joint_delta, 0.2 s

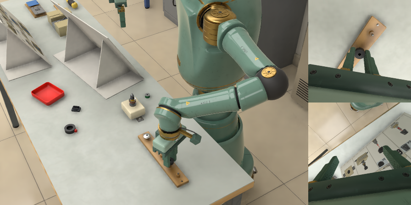R joints 121 48 -104 131 -107 100 -130, 361 -177 190, 0 0 -100, 0 100 0, 110. L joints 97 105 -107 118 107 -87 -10, 290 513 42, 0 0 -100, 75 66 0, 22. Torso joints 314. Base. Camera 450 1377 1032, -10 -75 -65, -99 16 -3

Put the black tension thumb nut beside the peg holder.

R500500500500500500500500 L498499496500494508499478 B500500500
